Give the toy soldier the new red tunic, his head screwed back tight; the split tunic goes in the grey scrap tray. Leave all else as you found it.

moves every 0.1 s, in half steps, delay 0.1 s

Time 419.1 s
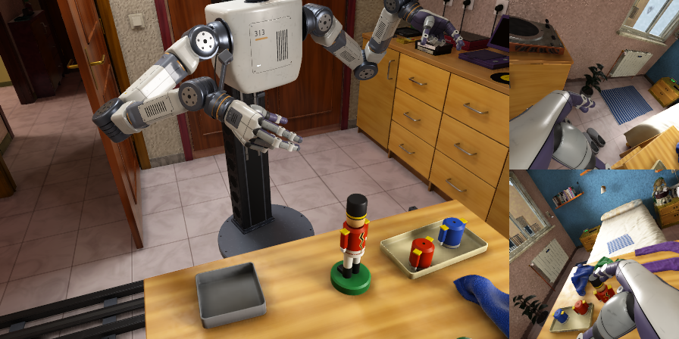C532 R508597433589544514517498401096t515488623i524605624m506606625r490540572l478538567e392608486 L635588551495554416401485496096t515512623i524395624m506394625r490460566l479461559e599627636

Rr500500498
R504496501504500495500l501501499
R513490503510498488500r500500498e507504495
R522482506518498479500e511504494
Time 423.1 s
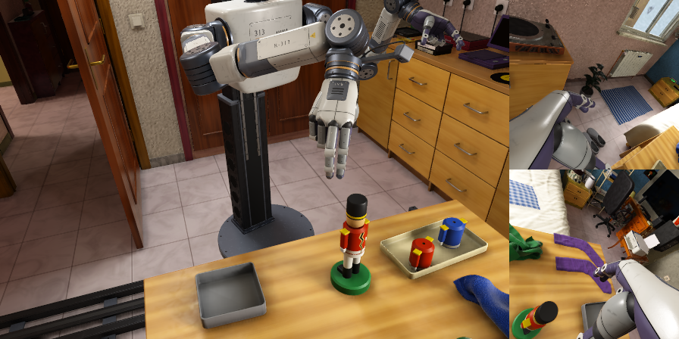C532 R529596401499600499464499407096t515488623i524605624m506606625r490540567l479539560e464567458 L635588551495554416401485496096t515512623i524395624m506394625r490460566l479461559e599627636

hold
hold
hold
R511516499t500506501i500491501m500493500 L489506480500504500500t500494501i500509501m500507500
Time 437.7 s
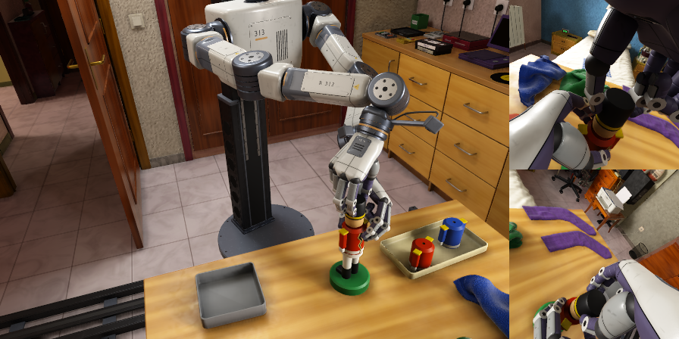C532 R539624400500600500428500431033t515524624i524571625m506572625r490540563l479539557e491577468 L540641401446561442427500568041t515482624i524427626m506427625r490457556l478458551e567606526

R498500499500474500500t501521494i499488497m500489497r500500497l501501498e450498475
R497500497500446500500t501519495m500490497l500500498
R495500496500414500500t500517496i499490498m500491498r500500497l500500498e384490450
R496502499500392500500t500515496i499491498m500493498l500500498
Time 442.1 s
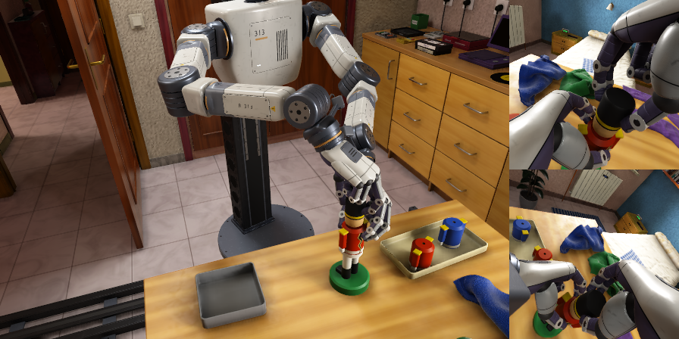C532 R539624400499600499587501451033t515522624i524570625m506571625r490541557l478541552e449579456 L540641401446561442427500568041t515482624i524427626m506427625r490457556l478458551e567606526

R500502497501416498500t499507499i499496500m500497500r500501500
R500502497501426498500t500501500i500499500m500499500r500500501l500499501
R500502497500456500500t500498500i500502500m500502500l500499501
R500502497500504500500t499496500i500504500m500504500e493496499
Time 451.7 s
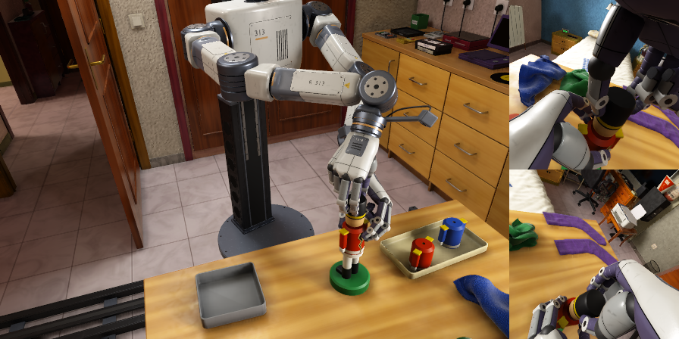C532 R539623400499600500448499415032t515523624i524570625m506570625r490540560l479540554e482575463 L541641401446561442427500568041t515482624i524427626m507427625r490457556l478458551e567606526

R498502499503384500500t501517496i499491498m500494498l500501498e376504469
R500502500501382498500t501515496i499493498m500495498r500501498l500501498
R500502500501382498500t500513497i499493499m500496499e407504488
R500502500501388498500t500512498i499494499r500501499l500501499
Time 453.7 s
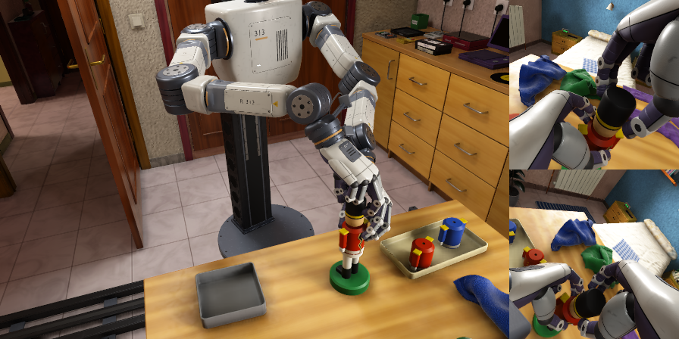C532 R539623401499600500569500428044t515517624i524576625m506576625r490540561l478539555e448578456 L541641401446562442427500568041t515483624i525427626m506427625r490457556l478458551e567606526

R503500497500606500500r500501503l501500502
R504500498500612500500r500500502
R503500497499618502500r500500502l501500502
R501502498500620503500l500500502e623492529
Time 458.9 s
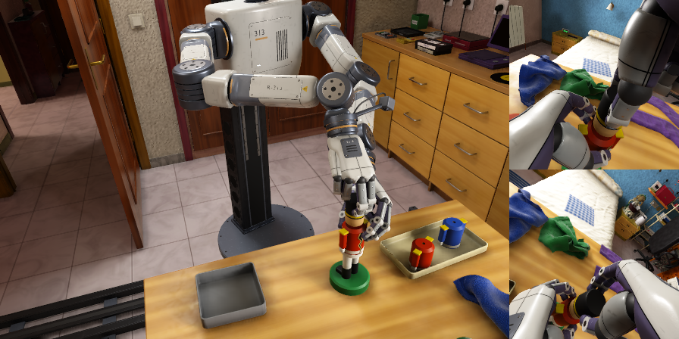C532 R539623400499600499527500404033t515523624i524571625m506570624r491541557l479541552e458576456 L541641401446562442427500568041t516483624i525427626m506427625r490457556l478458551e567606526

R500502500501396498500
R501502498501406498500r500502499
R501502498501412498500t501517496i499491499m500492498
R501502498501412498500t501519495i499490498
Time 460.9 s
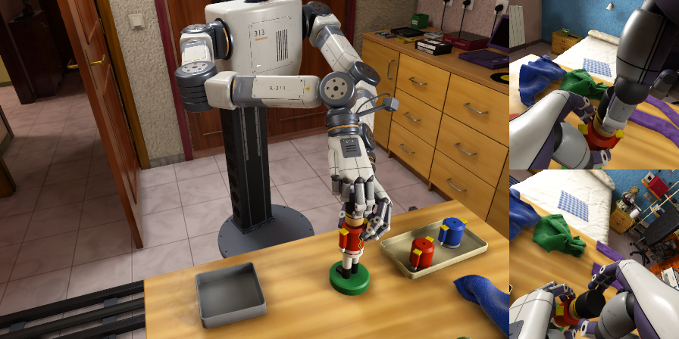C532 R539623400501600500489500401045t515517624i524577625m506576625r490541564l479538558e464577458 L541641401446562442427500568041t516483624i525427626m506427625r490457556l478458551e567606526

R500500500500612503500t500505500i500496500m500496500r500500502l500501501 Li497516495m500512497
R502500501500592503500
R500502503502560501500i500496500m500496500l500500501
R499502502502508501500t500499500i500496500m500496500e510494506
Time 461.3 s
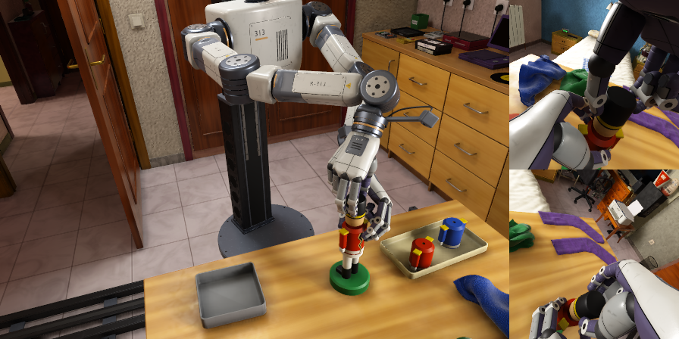C532 R539623400500600500434500425038t515520624i524573625m506573625r490541566l479539559e483577464 L541641401446562442427500568041t516483624i524427625m506427625r490457556l478458551e567606526

R498502499502458501500t501504499i500499500m500499500e441494473
R497502497502418501500t501513498i499496500m500496499r500500498l500500498
R498502499501396498500t501520496i499493499m500494498r500500497l501500497
R498502499501386498500t500520495i499492498m500492497
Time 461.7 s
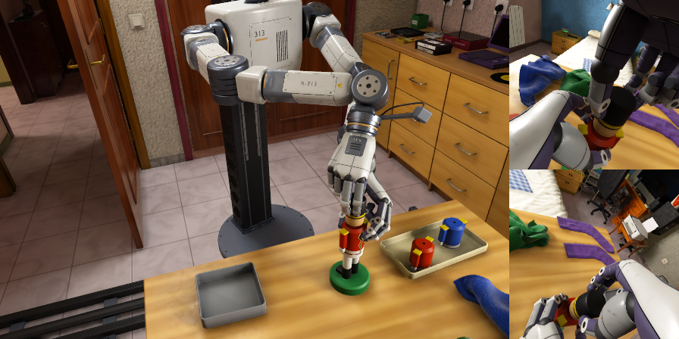C532 R539623400499600500463500407034t516522624i523571625m506571625r490541565l478539559e477576461 L541641401446562442427500568041t516483624i524427625m506427625r490457556l478458551e567607526

R498502499500384500500t500520494i499491497m500491497r500500497l501501497
R498502499500382500500t500522494i499488497m500489497r500500497e407508488
R498500499501386498500l500500498e429500494
R498500499501396498500r500500497l500500498
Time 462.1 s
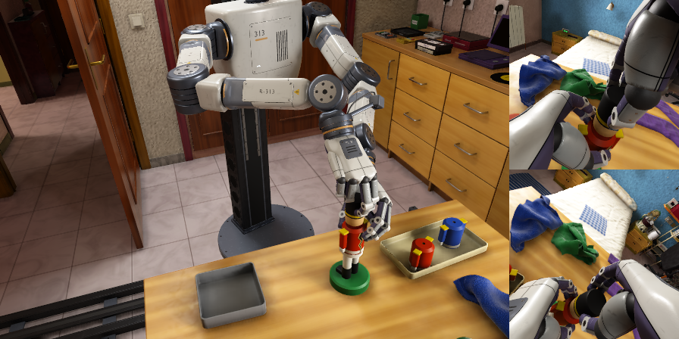C532 R539623401499600500551501414033t516523624i524571625m506571625r490541561l479540555e451578456 L541641401446562442427500568041t516483625i524427625m506427625r490457556l478458551e567606526

R500500497500406497500l500500498
R500502497500412497500t500520495i499489498r500501497l500501498
R500502497501412498500
R500500497500412500500t499517496i499491498m500491497l500500499
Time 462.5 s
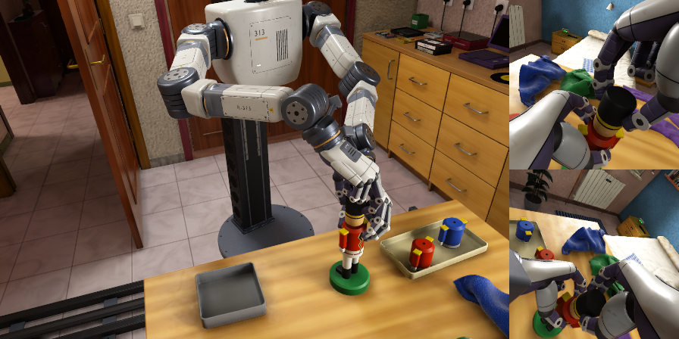C532 R539623400500600499589500454033t516523624i524571625m506571625r490541558l479540553e449581456 L541641401446562442427500568041t516483625i524427625m506427625r490457556l478458551e567606526

R501502498500418500500t500508498i499496499m500496499
R501502498501428498500t500500499i500501500m500501500r500499501l500500501
R500502497500464500500t500498500i500503500m500502500l500500501
R501502498500514500500t500496500i500504500m500504500e479496497
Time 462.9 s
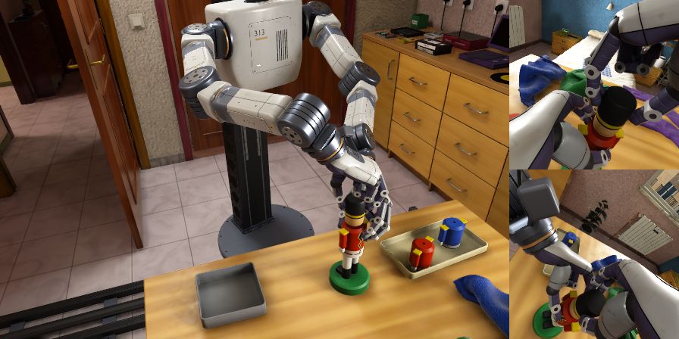C532 R539623400501600500600499506036t516521624i524572625m506572625r491541558l478540553e461582457 L541641401446562442427500568041t516483625i524427625m506427625r490457556l478458551e567606526

R498500499500556500500i500504500m500504500
R497500500500576500500i500502500
R500502500500584500500t499498500i500501500r500500502l500500502
R504502501500588500500r500500504l500500503
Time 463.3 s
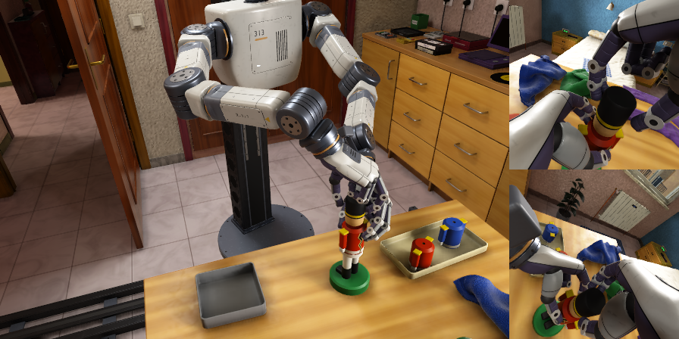C532 R538623400499600499595500468043t516518624i524576625m506576625r491540559l478540553e453581456 L540641401446562442427500568041t516483625i524427625m506427625r490457556l478458551e567606526

R503500500501588498500r500499504l500500503
R503498500500592497500i500501500r500500502l500500503
R498502499500598500500m500501500r500500502
R501500498500606500500r499501503l501499503
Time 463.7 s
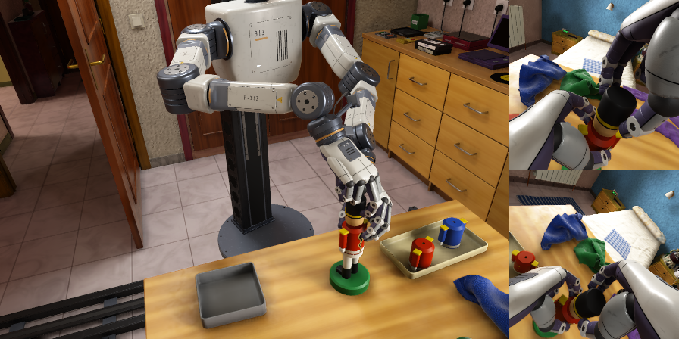C532 R539623400500600500557500418044t515517624i524576625m506576625r491540563l478540557e449578456 L541641401446562442427500568041t516483625i524427625m506427625r490457556l478458551e567606526

R504500498500612500500r500500502
R504500498500618500500r500500502
R501502498502620501500r500500501
R500502500502616501500t500505500i500495500m500496500e633494539
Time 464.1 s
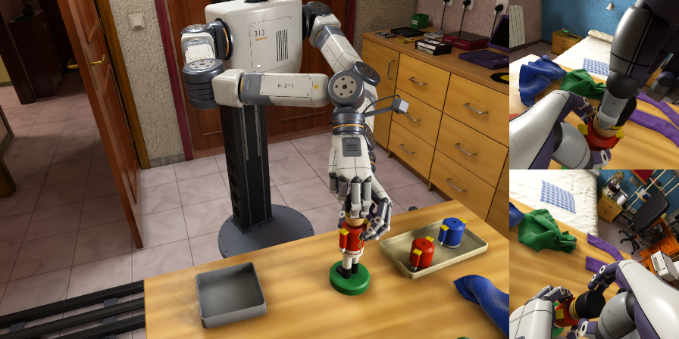C532 R539623400500600500472500404045t515517624i524577625m506577625r490540566l479539559e469576459 L541641401446562442427500568041t516483625i524427625m506427625r490457556l478458551e567606526

R502500501500596503500
R502500501500574503500i500495500m500496500
R499502502502542501500t500498500i500497500m500496500
Rt501505500i499499500m500499500 Lt499470492i499516496
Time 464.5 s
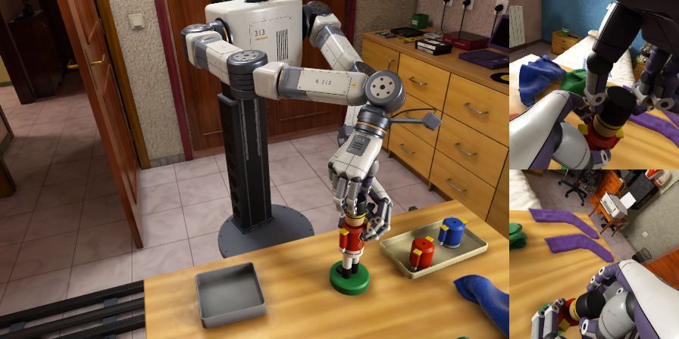C532 R539623400500600500427500431037t514520624i524571625m506572625r490540566l479539559e490575467 L541641401446562442427500568041t516483625i524427625m506427625r490457556l478458551e567606526

Rt502513498i499495499m500496499r500500497l500500498
R500502500t502522495i499492498m500493497
Rt502521494i499491497m500492497r500500497l501500497
R501502498500486500500t502522494i499488497m500490497r500500497
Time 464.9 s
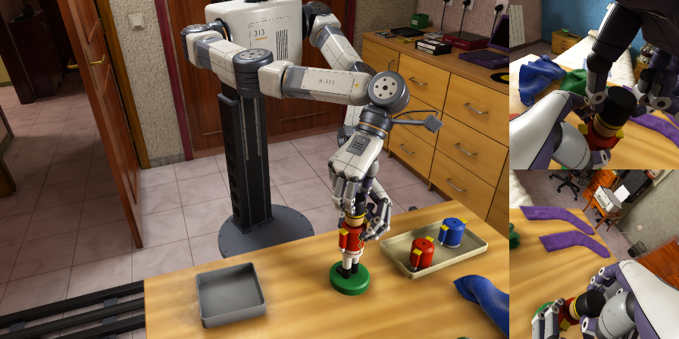C532 R539623400500600500427500432033t515522624i524570625m506571624r490540563l479539558e491575468 L540641401446562442427500568041t516483624i525427625m507427625r490457556l478458551e567606526

R498500499500464500500r500500497l501501497
R497500497500434500500r500500497e399502455
R497500497500406500500r500500497l500500498
R497500500501388498500r500501497l500500498e369498458
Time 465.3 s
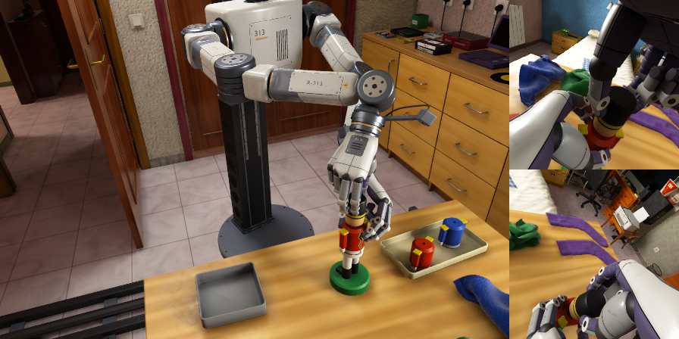C532 R539623400499600500460499408033t515522624i524570625m506570624r490540559l479540554e474576460 L541641401446562442427500568041t516483624i525427625m507427625r490457556l478458551e567606526

R497500500501382498500t501521495i498490498m500492498l500500498
R500502500501380498500t501520495l500501498
R500502500500384500500t501519496m500493498r499501499e414508492
R500502500500390500500t500516496i499490498l500501499
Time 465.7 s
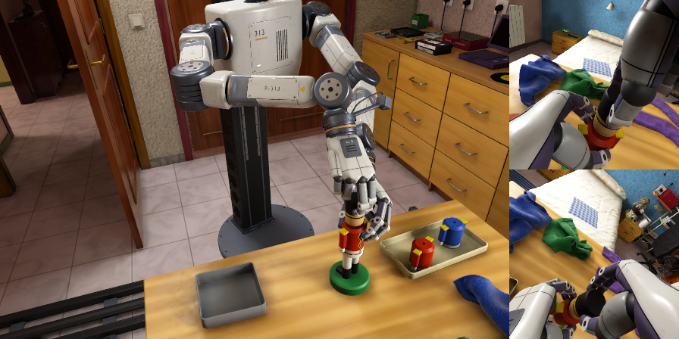C532 R539623400499600500531500405033t515523624i523571625m506570625r490541557l479540552e457577456 L541641401446562442427500568041t516483624i525427625m507427625r490457556l478458551e567606526

R498502499501400498500t500515496i499491498m500493498r500501499l500501499e464504498
R498502499501406498500t500514497m500494498r500501499
R498502499501410498500
R500502500501410498500r500501499 Lt500471492
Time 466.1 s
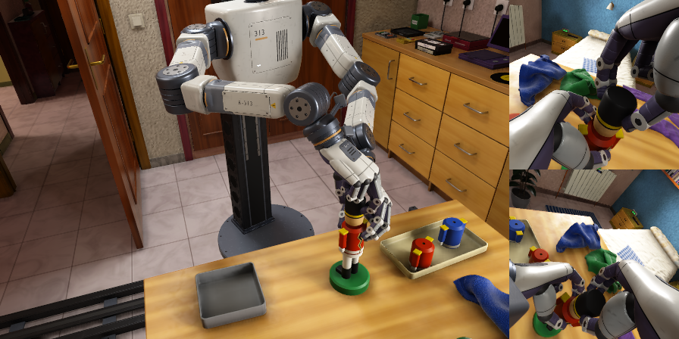C532 R539623400499600499588500453033t515523624i524571625m506571625r490542556l478542551e449579456 L540641401446562442427500568041t515483624i525427625m507427625r490457556l478458551e567606526

R501502498501412498500t500511498i499493499m500495499
R501502498500422500500t500504500i500498500m500498500
R500502500500438500500t500499500i500501500m500501500r500499500
R500502500500482500500t501497500i500503500m500503500
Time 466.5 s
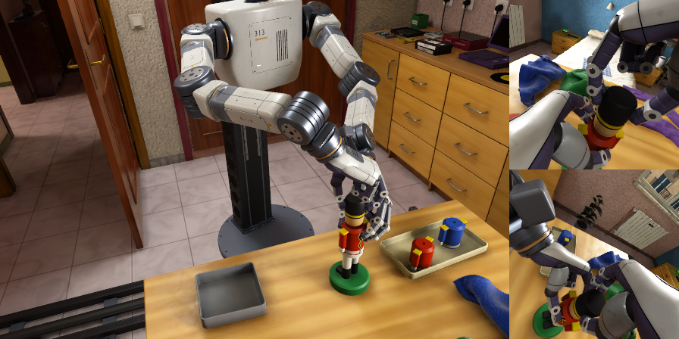C532 R539623400500600499600500501035t515522624i524571625m506571625r490543556l478542551e459581457 L540641401446562442427500568041t516483624i525427625m507427625r490457556l478458551e567606526

R498502499500528500500t501496500i500505500m500505500
R497502497500564500500m500504500e423500491
R498500499500580500500t500497500r500499502l500499501
R502500501500586500500r500499506l501498505
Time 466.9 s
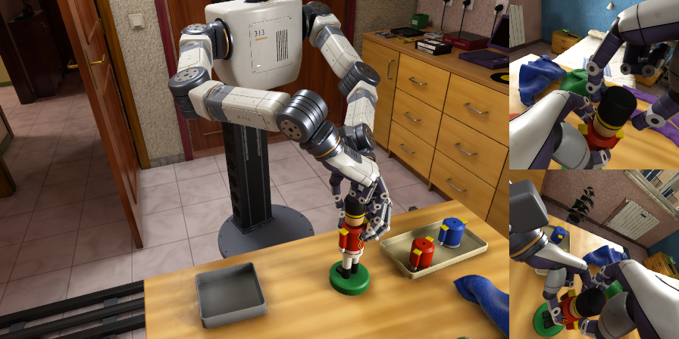C532 R538623400499600499596501471044t515518624i524576625m506576625r490541556l478541551e452580456 L540641401446562443427500568041t515483624i525427625m507427625r490457556l478458551e567606526

R504500501500588500500r500499505l500499504
R503500500500590497500l500499503e493504499
R501500498500598497500r499501504l500500502e518516500
R501502498500606500500
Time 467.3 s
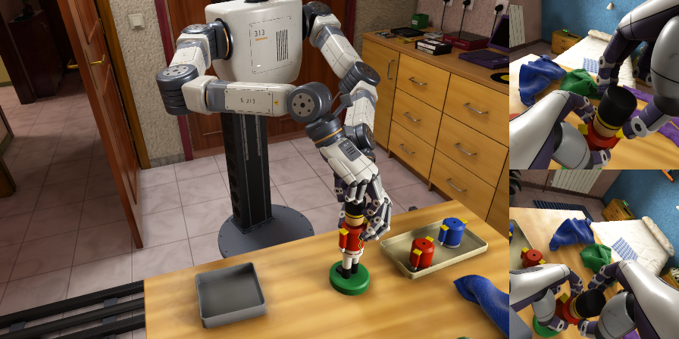C532 R538623401500600500559500420045t515517624i524576625m506576625r490541562l478540556e449580456 L540641401446562442427500568041t516483624i525427625m507427625r490457556l478458551e567606526

R503500500500610500500l500500502
R503500500500612500500r500500502
R501500498500612500500l500500502
R501502498500608503500t500505500i500495500m500496500r500499501l501499502 L501506498
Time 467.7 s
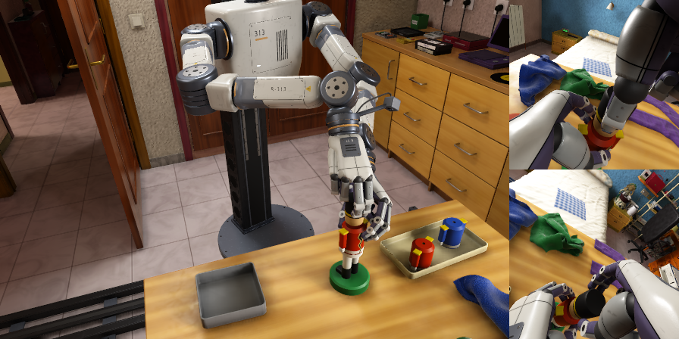C532 R539623400500600500496500400045t515517624i524576625m506576625r490541565l478540558e459579457 L540641401446562443427500568041t516483624i525427625m507427625r490457556l478458551e567606526

R500502500500590503500
R502502501502562501500t500505500i500495500m500496500e577490527 Lt501471493m499513496
R499500502502516501500t500501500i500499500m500501500
R498500499502470501500t500508498i499496499m500497499r500500499l500501499
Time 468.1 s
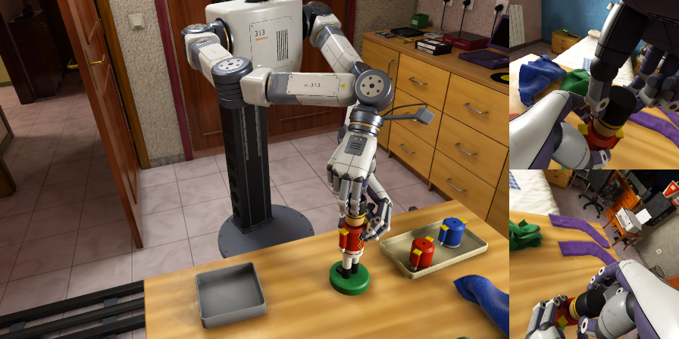C532 R539623401500600500446500416037t515521625i524572626m506572625r490540566l479539559e479578462 L541641401446562443427500568041t516483624i525427625m506427625r490457556l478458551e567606526

R497502497502428501500t501512498i499494499m500495499r500500497l501500497
R498502499500404500500t501509498i499495499m500496499l501501497e396504471
R500502500500392500500t501510498i499493499m500496499r500500497
R499502502501390498500t501512497i499492498m500495498r500500497l501501498
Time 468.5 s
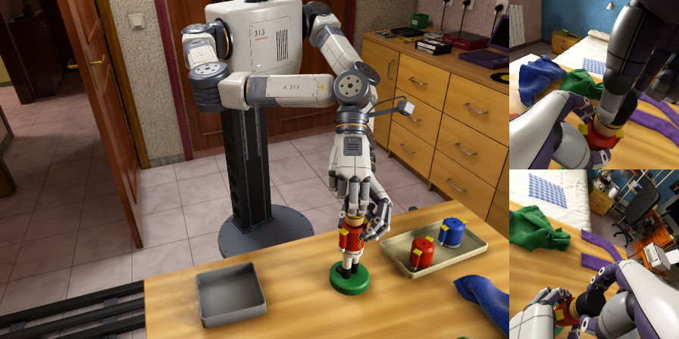C532 R539623400499600499493499400034t515523624i524572625m506571625r490540563l479539557e466579458 L541641401446562443427500568041t516483624i525427625m506427625r490457556l478458551e567606526

R500502500503390500500t501514497i499491498m500494499l500500498
R498502499501394498500t501518496i499490498m500493498r500500497l500500498e442508497
R501500498501400498500t501520495i499489498m500492498l500500498e463498500
R498500499501406498500r500501497l500501498
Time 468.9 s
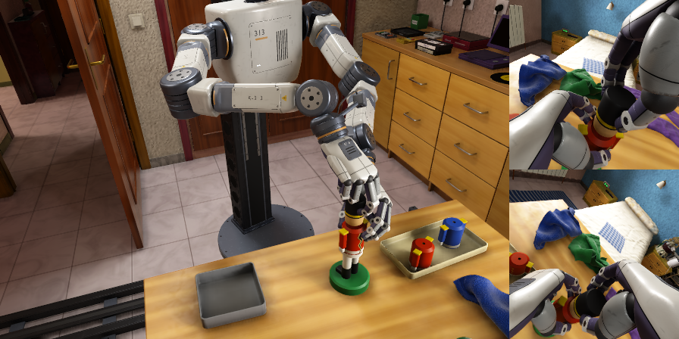C532 R539623400499600500563500423033t515523624i524571625m506571624r490540560l479540554e450581456 L541641401446562443427500568041t516483624i525427625m506427625r490457556l478458551e567606526

R501498498501410498500i499488497l500501498
R501498498501410498500t502519495r500501498l500501498
R501500498501412498500
R501498498500422500500
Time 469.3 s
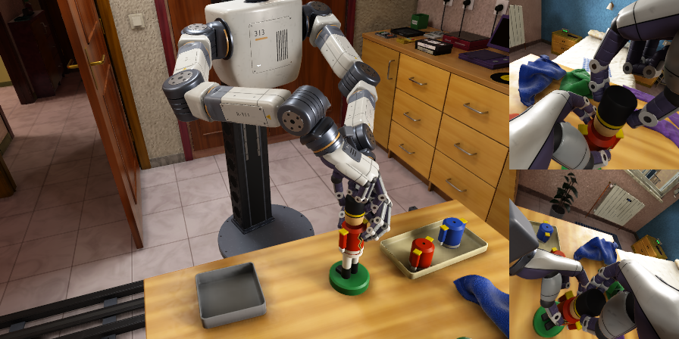C532 R539623400500600500599500483032t515524624i524571625m506571625r490541557l478541551e455583457 L540641401446562442427500568041t516483624i525427625m506427625r490457556l478458551e567606526

R500500500500438500500i498489497r500501499l500501499
R500498500500462500500
hold
hold
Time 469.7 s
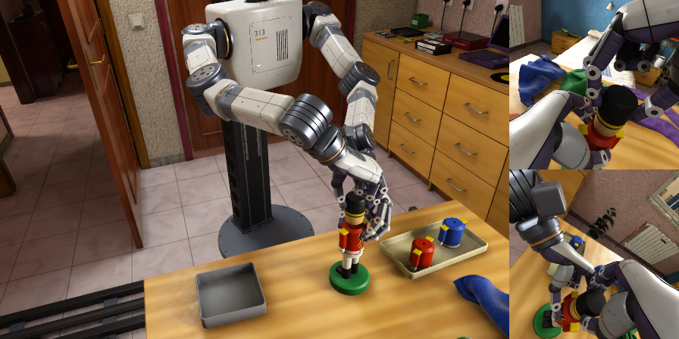C532 R539622400500600500599500512033t515524624i524571625m506571625r490542556l478542551e466581458 L541642401446562442427500568041t516483624i525427625m506427625r490457556l478458551e567606526

hold
R501496498
R500488500
R496472499500502500500
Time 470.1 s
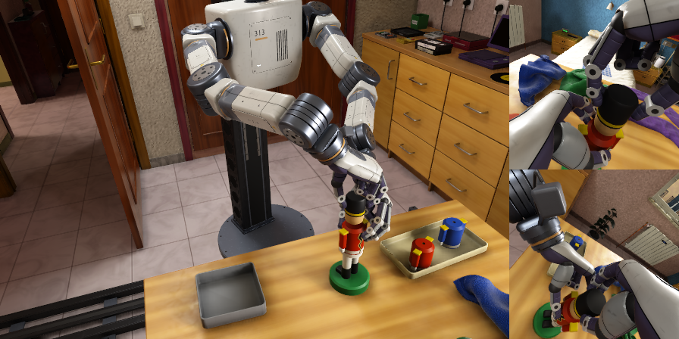C532 R539621401500600500599500512033t515524624i524571625m506571625r490542556l478542551e466580458 L541642401446562442427500568041t516483624i525427625m506427625r490457556l478458551e567606526

R487462500500508500500
R470468501500520500500
R453488502500532500500t502516496i499491498m500493497r500501499e403508487
R444500504500538500500t502512497i499493499m500494498e388510495
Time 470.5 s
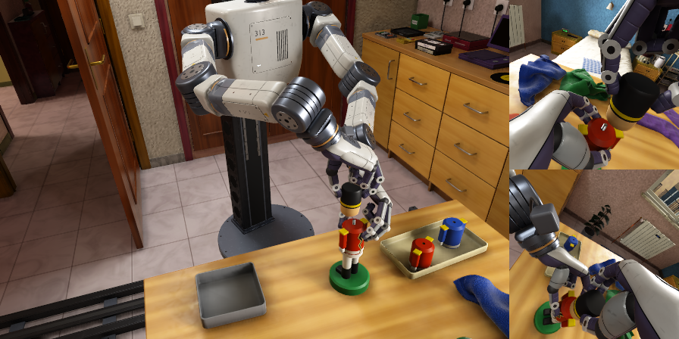C532 R533616401500600499600500499033t515524624i524570625m506571625r490542556l478542551e455580456 L541642401446562442427500568041t516483624i525427625m506427625r490457556l478458551e567606526

R442500506501540498500e397506500
R444500507501540498500t502515496i498492498m500493498
R445500505500542500500t502518496i498491498m500492498 L503504500
R445500505500542500500t502520495i498490497m499491497 L500496500
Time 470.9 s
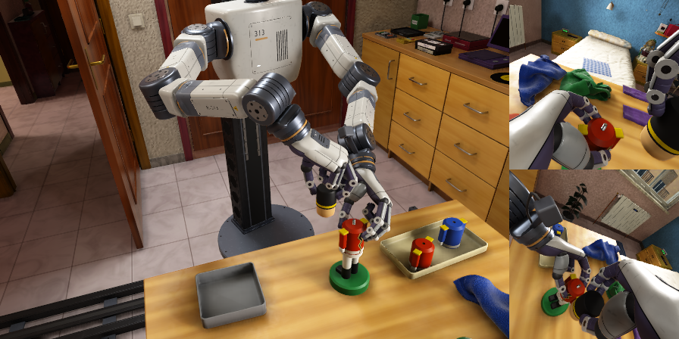C532 R523616402500600499597500475033t516523624i524570625m506571624r490543556l478542550e439580457 L541642401446562442427500568041t516483624i525427625m506427625r490457556l478458551e567606526

R445498505500542500500 L500486500e511486499
R445498505503540500500m500491497 L500470500e520474496
R445498505500540500500t501519495i499490498 L503456500e524464494
R445498505500540500500 L502446501e526456494
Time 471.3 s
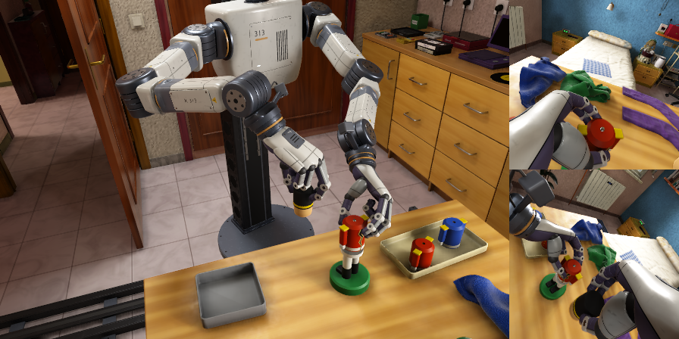C532 R512616403500600500585500448032t516524624i523570625m506571624r490543556l478542550e424580459 L541638401446562443427500568041t514483624i525427625m506427625r490457556l478458551e569604526

R444498507500542500500t501517496i499491498m500492498 L500436500t503470492i497515496e528444492
R442498506502542501500t501519495i499490498m500491497 L500434500e526438491
R442498506502542501500 L500436500e521444494
R445498505500540500500 L500446500e513462498
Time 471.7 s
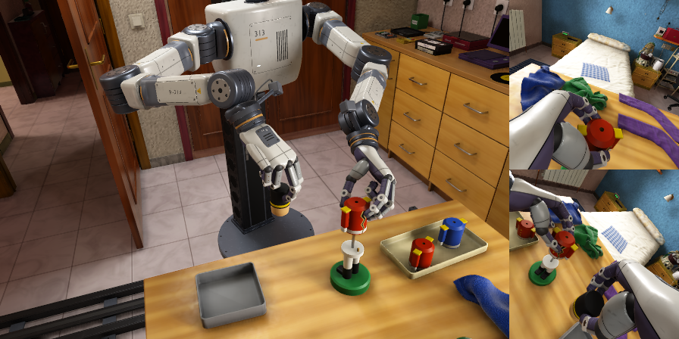C532 R500615404500600500566500425032t516524624i524570625m506571624r490543556l478542550e414578463 L541625401446562442427500568041t514483624i523427625m506427625r490457556l478458551e574593524

R449500506500536500500t501517496i499491498m500492498 L499458502e508476499
R459500504500528500500t500512497i499493498m500494498 L499476502e506484500
R469500502500520500500 Le503494500
R483500501502512501500
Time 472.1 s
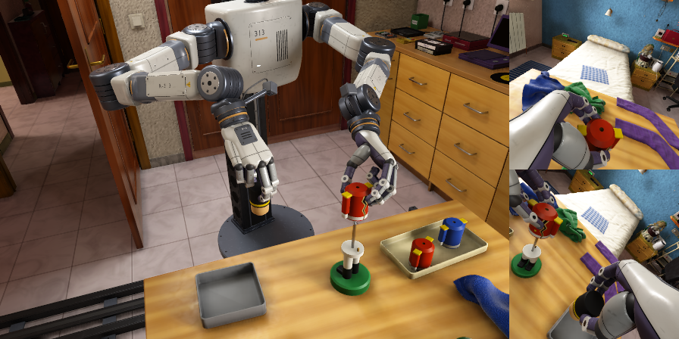C532 R490615405500600499547499412033t515523624i524570625m506571624r490543556l478542550e407577467 L541618401447562443427500568041t514483624i523427625m506427625r490457556l478458551e577587524

Rt501513497i499494499
R502500501500500500500
hold
R500500500
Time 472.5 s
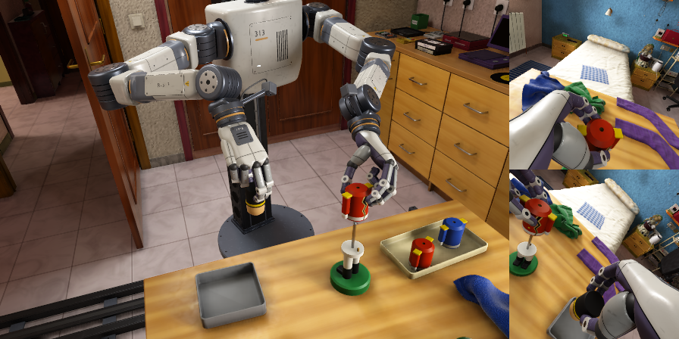C532 R489615405500600500544500410033t515523624i524570625m506571624r490543556l478542550e406577467 L541618401446562443427500568041t514483624i523427625m506427625r490457556l478458551e577587524

hold
B500500499
B500500493
B500500481
B500500467
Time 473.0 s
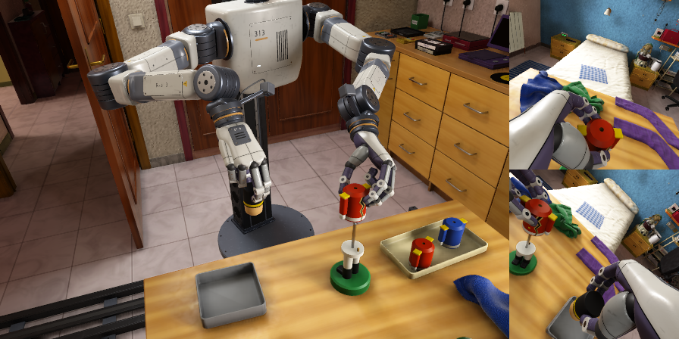C532 R485615405500600500542500409033t515523624i524570625m506571624r490543556l478542550e403577469 L537618400445562444429500570041t514483624i523427625m506427625r490457556l478458551e575587522

B500500454
B500500443
B500500434
L500498500 B500500429
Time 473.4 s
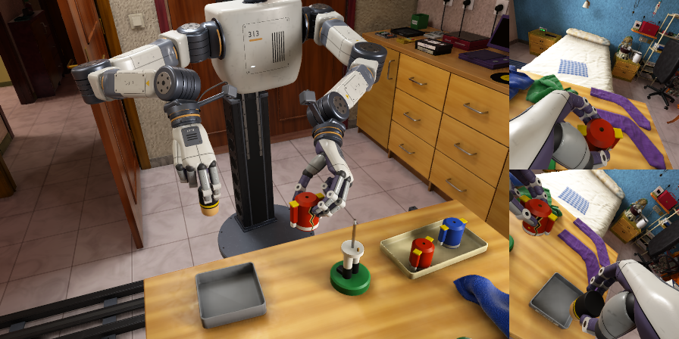C532 R460615407500600500529500404033t515523624i524570625m506571624r490543556l478542550e390577479 L511618395438562452439500579041t514483624i523427625m506427625r490457556l478458551e567587512

B500500424
B500500424
B500500426
B500500432
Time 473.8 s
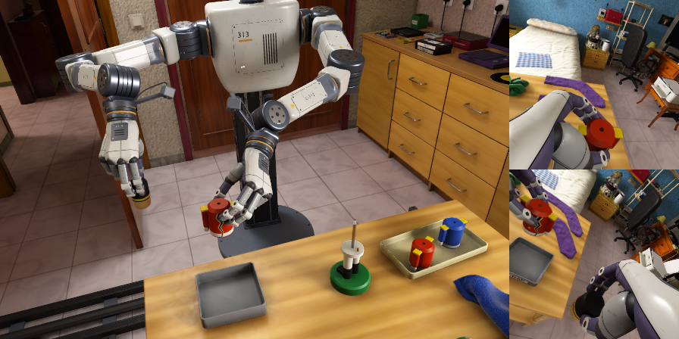C532 R421615417500600500507500400033t515523624i524570625m506571624r490543556l478542550e369577503 L467618394429562467458500591041t514483624i523427625m506427625r490457556l478458551e549587496

B500500439
B500500448
B500500459
B500500473
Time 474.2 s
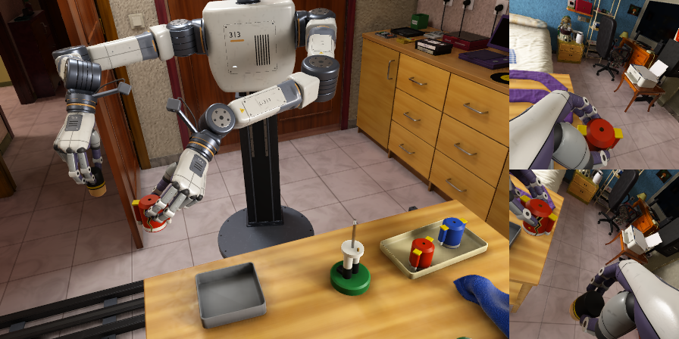C532 R393615431500600500490500400033t515523624i524570625m506571624r490543556l478542550e356577526 L434618400424562480474500597041t514483624i523427625m506427625r490457556l478458551e531587486

B500500487
hold
hold
Lt504470492
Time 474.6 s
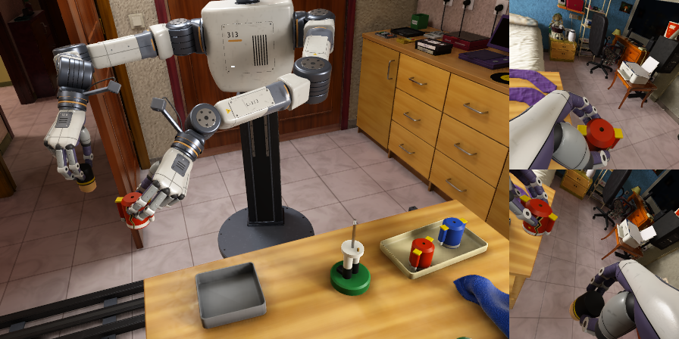C532 R388615434500600500487500401033t515523624i524570625m506571624r490543556l478542550e353577532 L428618402423562482478500597041t514483624i523427625m506427625r490457556l478458551e526587484

hold
hold
hold
hold
L520514496500494500500
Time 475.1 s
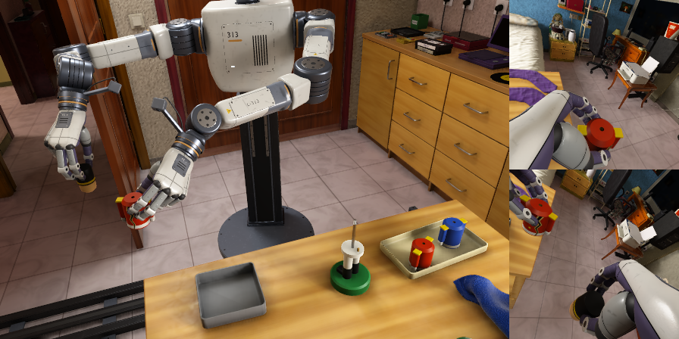C532 R388615434500600500487500401033t515523624i524570625m506571624r490543556l478542550e353577532 L428618402423562482478500597041t515483624i523427625m506427625r490457556l478458551e526587484

L539530492501490498500
L566548485501484498500
L581558480501478498500
L589566479501476498500e550534504
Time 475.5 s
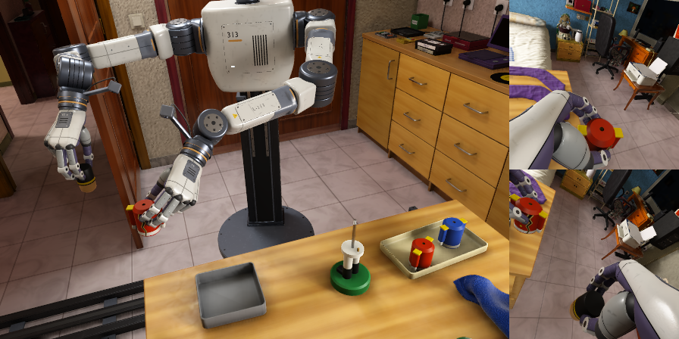C532 R387615434500600500487500401033t515523624i524570625m506571624r490543556l478542550e353577532 L437625400426563476469500595041t515483624i523427625m506427625r490457556l478458551e534593484

L588566481501476498500
L589568479501476498500
L588568481503476500500
L586568480504476498500e529532512
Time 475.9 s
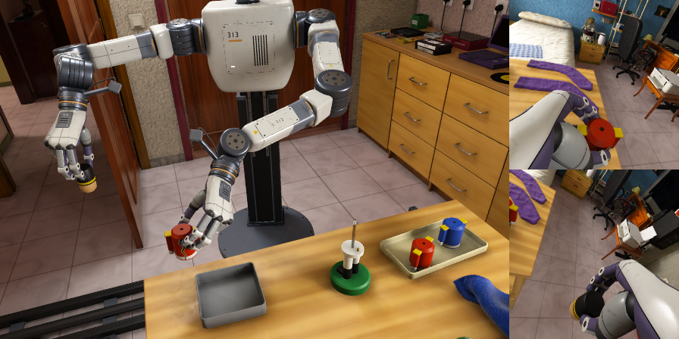C532 R388615434500600500487500401033t515523624i524570625m506571624r490543556l478542550e353577532 L456639395431564465453499588041t515483624i523427625m506427625r490457556l478458551e542601486

L581570480503478497500e522528511
L560576486501484498500e506530511
L536578492500490500500
L513570498
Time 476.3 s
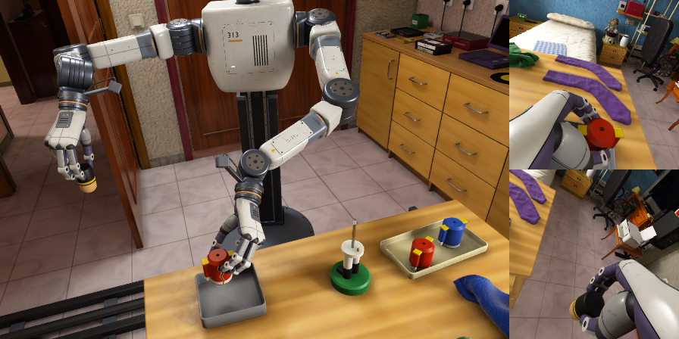C532 R388615434500600500487500401033t515523624i524570625m506571624r490543556l478542550e353577532 L471654391437565457442498582041t515483624i523427625m506427625r490457556l478458551e544607488

L503560500
L500542500
L500528500
L502514501
